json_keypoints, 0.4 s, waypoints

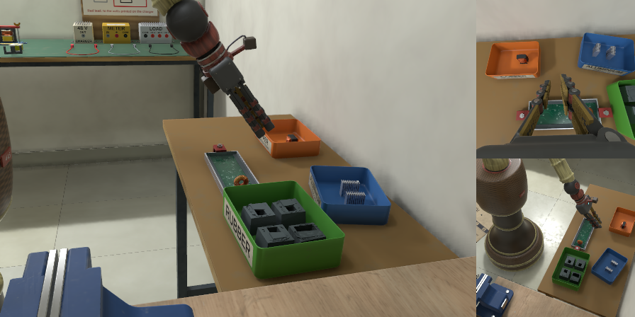R 772 -50 119, 59 8 -80, 13 -99 0, 23. Camera 580 -1003 451, 14 91 -40, 99 -13 4
{"arm": {"points": [701.3, -58.8, 215.9, 769.3, -28.4, 119.5, 774.7, -70.6, 119.4]}}

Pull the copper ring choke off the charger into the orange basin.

{"arm": {"points": [641.1, -155.0, 198.9, 704.9, -125.2, 99.4, 710.4, -167.4, 99.4]}}
